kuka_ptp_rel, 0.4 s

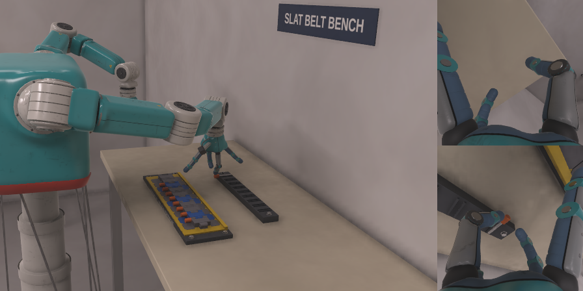R joints 79 7 -65 51 76 -77 -33, 534 54 53, 6 18 -98, -1 98 18, 28, tips 0 -20 123, 93 0 111, 0 21 123, -95 0 110. L joints 77 99 -89 130 -89 68 -132, 326 399 106, 1 0 -100, -100 -1 -1, 62, tips 0 37 123, 97 0 108, 0 -38 123, -96 0 108. Torso joints 470. Base. Camera 8 -1377 586, 34 90 -29, 94 -35 3

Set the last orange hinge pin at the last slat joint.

R: PTP_REL {A1 -0.22, A2 -1.74, A3 0.26, A4 -4.45, A5 0.11, A6 1.52, A7 -3.01}
R: GRIP(27.9)
